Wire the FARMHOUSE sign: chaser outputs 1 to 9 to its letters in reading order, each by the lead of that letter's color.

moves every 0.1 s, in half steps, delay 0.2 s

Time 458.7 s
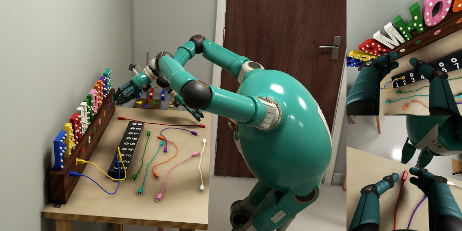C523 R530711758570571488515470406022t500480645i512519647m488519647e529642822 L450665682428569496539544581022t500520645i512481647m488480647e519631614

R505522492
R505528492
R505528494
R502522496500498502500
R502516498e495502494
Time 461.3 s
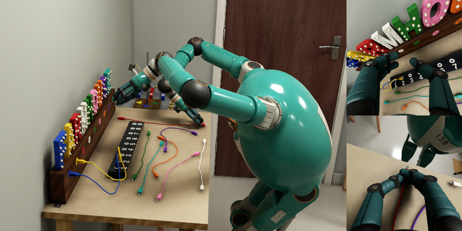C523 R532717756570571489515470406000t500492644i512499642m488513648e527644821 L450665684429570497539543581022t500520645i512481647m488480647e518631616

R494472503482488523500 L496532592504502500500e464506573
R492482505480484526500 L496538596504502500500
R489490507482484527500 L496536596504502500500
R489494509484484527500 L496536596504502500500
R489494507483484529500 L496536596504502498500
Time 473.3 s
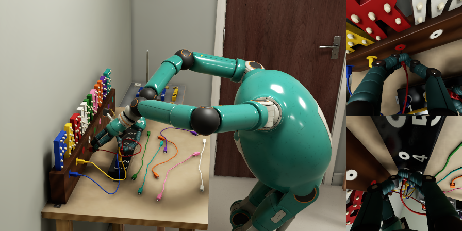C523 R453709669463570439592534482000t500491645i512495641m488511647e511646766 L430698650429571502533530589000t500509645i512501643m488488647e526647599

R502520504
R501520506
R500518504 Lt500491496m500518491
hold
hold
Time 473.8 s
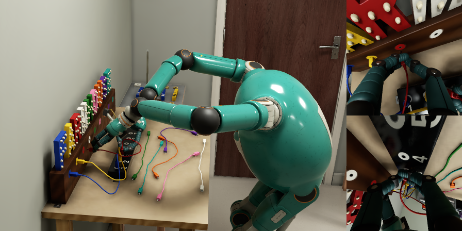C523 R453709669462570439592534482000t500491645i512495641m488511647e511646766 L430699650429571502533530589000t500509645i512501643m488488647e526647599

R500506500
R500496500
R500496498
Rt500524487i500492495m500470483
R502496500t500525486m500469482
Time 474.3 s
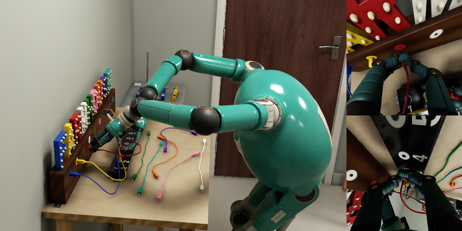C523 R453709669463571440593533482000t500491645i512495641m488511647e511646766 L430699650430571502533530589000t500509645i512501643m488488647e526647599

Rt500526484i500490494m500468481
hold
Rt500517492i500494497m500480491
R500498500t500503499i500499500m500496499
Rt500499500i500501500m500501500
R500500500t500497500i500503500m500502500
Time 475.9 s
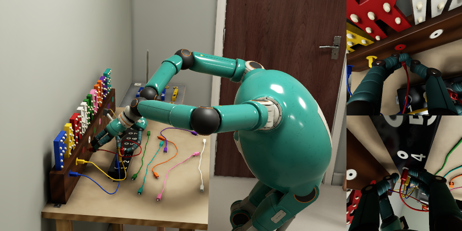C523 R454708669463571440593533482021t500480646i512517646m488519647e511646766 L430699650430571502533530589000t500509645i512501643m488488647e526647599

R505490506i500503501 L490500499500508502500
R511476517 L486500499500512504500
R518456528i500501500e510456529 L488502499
R529444533 L492506499
R542438530i500499500 L494508501
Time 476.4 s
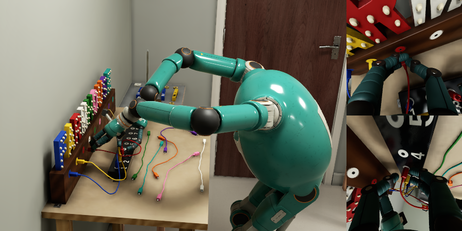C523 R455706670463571440593533482022t500480646i512519647m488519647e511643768 L428699650429570506537531588000t500509645i512501643m488488647e526648598

R559446517 L494508499
R579456493e532428503 L492502499
R591468474e536426481 L490500499
R591478464 L484498501t500487495i500504498m500519491
R577486467 L482500500t500483492i500507496m500521489
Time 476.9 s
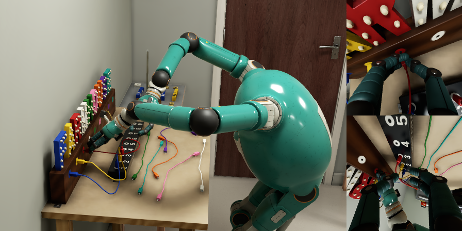C523 R468691675463570440592534482022t500480646i512519647m488519647e518626776 L427700650429570506538531587000t500510645i512501643m488489646e525648599

R552494478 Lt500480490i500509495m500524488
R529496486 Lt500477488i500510494m500526486
R513498493 Lt500475486i500511493m500528485
Lt500474485i500511493m500529484
Li500512493
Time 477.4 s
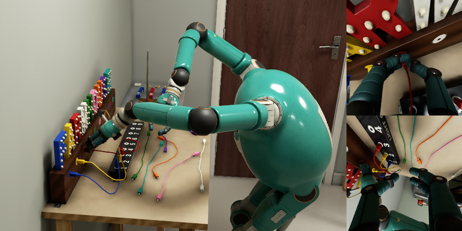C523 R486688668463571440592534482022t500480646i512519647m488519647e524616770 L425699650429570507538531587000t500509645i512504642m488489646e524648600

Li500511493
hold
hold
R496502502
hold
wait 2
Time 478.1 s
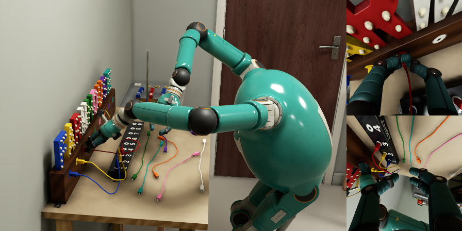C523 R487687668463571440593533482022t500480646i512519647m488519647e524616770 L425699650429570507538531587000t500509645i512505641m488489646e524648600

L490504499
L488504499
L494502497
L502500498
hold
hold
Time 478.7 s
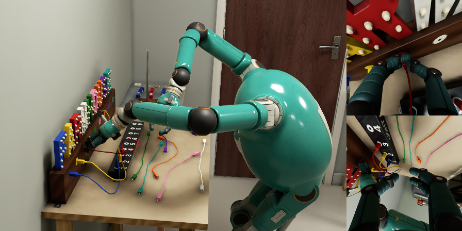C523 R486687668463571440593533482022t500480646i512519647m488519647e524616770 L424700650429570507538531587000t500509645i512505641m488489646e524649600

Lt500477488i500509495m500528485
Lt500481491i500505497m500524488
hold
Lt500481490i500506496
Lm500525487
L500502498
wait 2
Lt500490495i500503498m500513494
L500500498t500501500i500501500m500501500
Lt500501500i500499500m500499500
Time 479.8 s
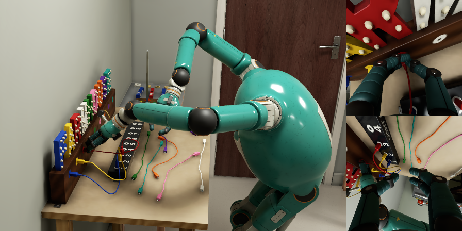C523 R486688668463571440593533482022t500480646i512519647m488519647e524616770 L425700650428570507538531587000t500510645i512504642m488488646e524649600

Lt500502500i500497500m500497500
L500500498t500503500i500496500m500496500
L498498498t500508500i500486502m500492500
L498498498t500509500i500483504
Lt500508500i500484504m500498500
Lt500503500i500489503
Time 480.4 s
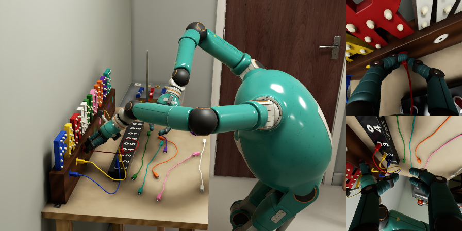C523 R486688668463571440593533482022t500480646i512519647m488519647e524616770 L425699649429570506538531587011t500516645i512496643m488482647e524648600

Lt500499500m500501500
L500498500i500494501
L502488498t500499500i500494501
L506474499i500494502
L514454499i500495501
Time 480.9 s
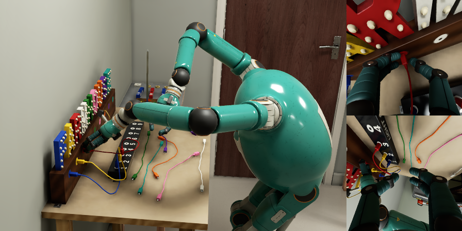C523 R486688668463571440593533482022t500480646i512519647m488519647e524616770 L425699650429570506538531587021t500520645i512484646m488481647e524648600

L520436500i500498501
R500500500 L526422498i500501500
L530418497
L543416496
L554414497
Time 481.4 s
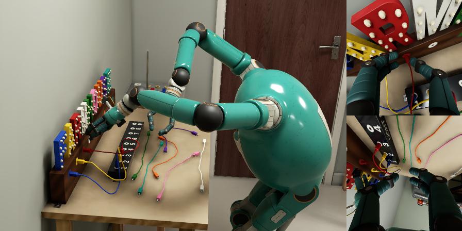C523 R486688668463571440593533482022t500480646i512519647m488519647e524616770 L430683649428569506538531587023t500520645i512480647m488481647e528644598

L565418496
L565428496
L549448496
L530468499
L514486499
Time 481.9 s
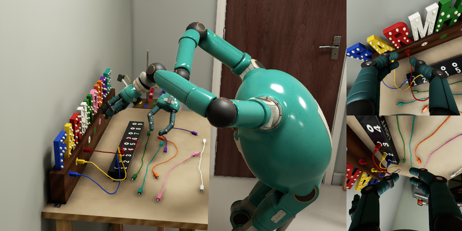C523 R486688668463571440593533482022t500480646i512519647m488519647e524616770 L445662648428569506538531587022t500520645i512480647m488481647e538638593

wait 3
L500500500
B499501500
B498506500
B497513500
B496520500
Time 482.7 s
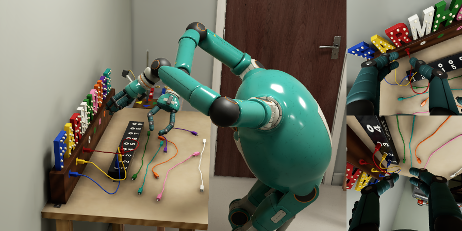C523 R486688668463571440593533482022t500480646i512519647m488519647e524616770 L448660648429570506538531587022t500520645i512480647m488481647e540637591

B495526500
B494530500
B493533500
B492534500
B492534500
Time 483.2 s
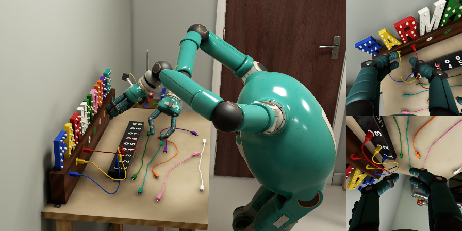C523 R488688657463571440593533482022t500480646i512519647m488519647e525616759 L449660636429570506538531587022t500520645i512480647m488481647e541637580

B493532500
B494529500
B495525500
B496520500
B497514500
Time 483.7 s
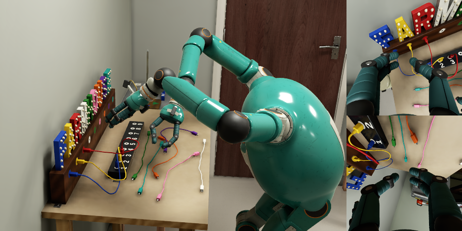C523 R490688639463571440593533482022t500480646i512519647m488519647e528616741 L452660618429570507538531587022t500520645i512480647m488481647e544637562

hold
hold
hold
hold
hold
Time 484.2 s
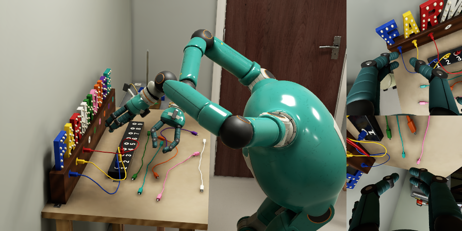C523 R491688632463571440593533482022t500480646i512519647m488519647e528616734 L453660612429570507538531587022t500520645i512480647m488481647e545637556

R505500508504500498500 L508504499502492496500
R512500523508500495500 L520510504503484494500
R524498542511498491500 L535516511503474490500
R537500559515498487500 L551526512505466488500
R546500576517498487500e517482556 L565534514505464488500
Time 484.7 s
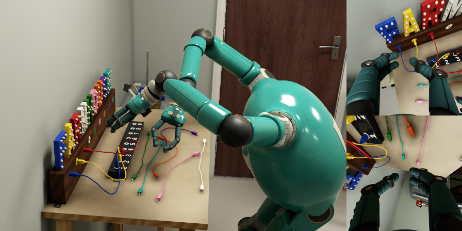C523 R492688635464573442593532483022t500480646i512519647m488519647e529615736 L454661612430571503534529589022t500520645i512480647m488481647e544637557

R551502587517498487500e516490568 L575538513503462488500
R554502591517498487500e511504577 L579540513503460488500
R552504593517498487500e516506576 L577540515503460490500
R552502591517498487500e524498568 L575542515503462492500
R555502589517498485500 L577542515501460492500
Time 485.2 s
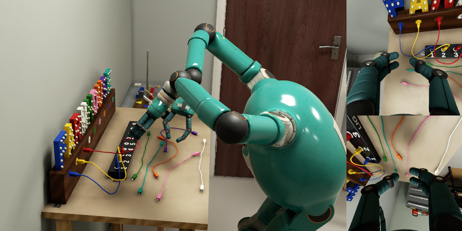C523 R504688656473584453596524489022t500480646i512519647m488519647e532613753 L472670615440578484505524597022t500520645i512480647m488481647e541635559

R554500591519500486500e520514570 L577540515501460494500
R550504591519500486500 L577542517500460496500
R545502582517498487500 L577542515498460496500e468482539
R540502570517498487500 L577542515498460496500e472468548
R528500549515498489500 L577540515498460498500e477454556
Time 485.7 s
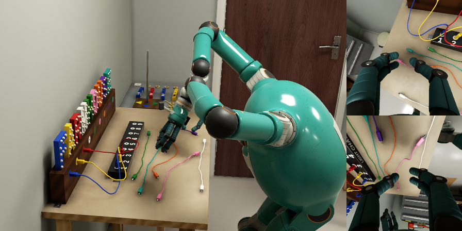C523 R518689681484593467599514493022t500480646i512519647m488519647e538615771 L493681618453581465471524593022t500520645i512480647m488481647e534634565

R518500528511498493500 L577542515496460500500e476446566
R507500513506500497500 L575544513494458501500e472454572
R502500504 L573544514494460501500e475456580
R500502500500500498500 L565550512494460501500e476460588
L551554510494460503500e470484586
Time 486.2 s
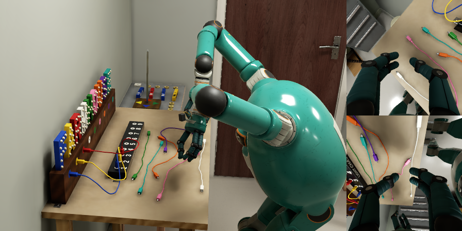C523 R525689693491597477600508495022t500480646i512519647m488519647e543615778 L515692621470579447440528575022t500520645i512480647m488481647e527623582

L534562507492460505500
L518566504490462505500
L506550503492470503500
L500532502494480503500
L500516500498490502500
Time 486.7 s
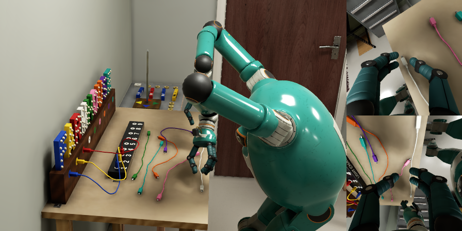C523 R525689693492597477600507496022t500480646i512519647m488519647e543615778 L527707623489573433417530546022t500520645i512480647m488481647e517622603

hold
hold
L500498500500500500500
L500500500
L502510496
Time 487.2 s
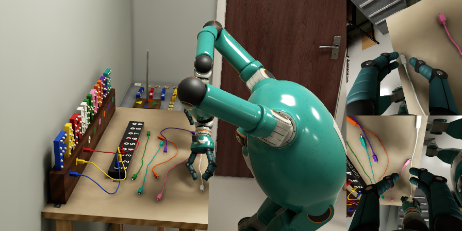C523 R525689693492597477600507495022t500480646i512519647m488519647e543615778 L527711623494571430412530537022t500520645i512480647m488481647e515626606

L507522491
L507526491500498500500
L507526493
L502522496
L500516498
